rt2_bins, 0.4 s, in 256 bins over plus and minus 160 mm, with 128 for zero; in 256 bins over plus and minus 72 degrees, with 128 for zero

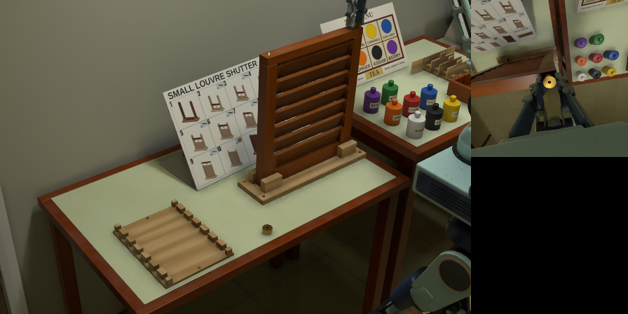R 542 -65 457, 0 0 -100, 8 -100 0, 27. Base. Camera -685 1302 1169, 66 -51 -55, -61 -80 1

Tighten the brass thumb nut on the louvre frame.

0 128 128 128 128 128 127 187 128 128 128
